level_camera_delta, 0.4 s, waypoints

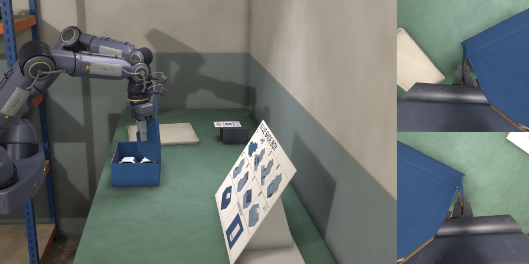R -183 530 1578, 6 100 0, 55 -3 -83, 2. L -196 529 1845, 6 100 0, -46 3 -89, 2. Base. Camera 1517, 0 31 95, 100 0 0

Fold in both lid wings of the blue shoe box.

R470517530513570475498 L473517468489430474498 B500500500
